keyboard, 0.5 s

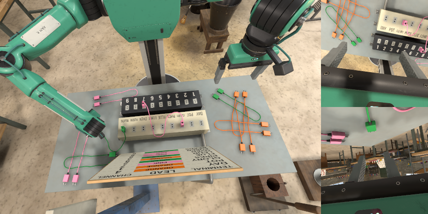R -469 720 311, -66 56 50, -61 0 -80, 38. L 215 402 295, 0 100 0, -100 0 -9, 110. Camera 818, -6 90 44, 100 7 0

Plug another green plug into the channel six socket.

R> a14 f34 w11 i2 e2 j3
